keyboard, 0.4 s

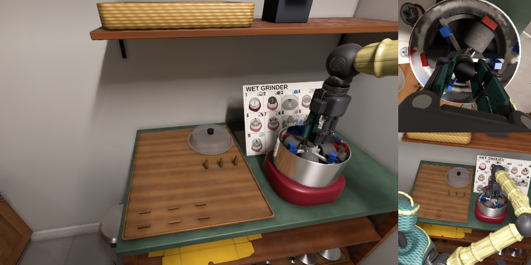R 377 364 520, 0 100 0, 35 0 -94, 36. Base. Head 8 34. Camera 567, 0 56 83, 100 0 0

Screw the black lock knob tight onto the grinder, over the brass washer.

> z16
